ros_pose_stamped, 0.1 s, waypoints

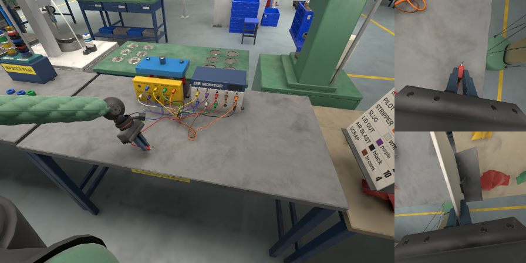R 775 -477 380, -3 20 -98, 13 -97 -20, 4. L 560 418 52, 1 -47 -88, -100 -6 2, 12. Base. Head 19 45. Camera 140 27 669, 67 24 -71, 33 -94 0
right_pose: {position: {x: 0.7751, y: -0.4772, z: 0.3797}, orientation: {x: -0.993, y: -0.066, z: 0.007, w: 0.102}}
right_gripper: {position: 0.0039}
left_pose: {position: {x: 0.5604, y: 0.4184, z: 0.0519}, orientation: {x: 0.707, y: -0.665, z: 0.169, w: 0.171}}
left_gripper: {position: 0.0119}
base: {forward: 0.0000, left: 0.0000, turn_left: 0.000}
head: {pan: 0.340, tilt: 0.777}

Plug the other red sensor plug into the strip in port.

right_pose: {position: {x: 0.7743, y: -0.4774, z: 0.3830}, orientation: {x: -0.992, y: -0.069, z: 0.008, w: 0.102}}
right_gripper: {position: 0.0000}
left_pose: {position: {x: 0.6337, y: 0.4756, z: 0.0985}, orientation: {x: 0.840, y: -0.499, z: 0.181, w: 0.114}}
left_gripper: {position: 0.0000}
head: {pan: 0.330, tilt: 0.777}
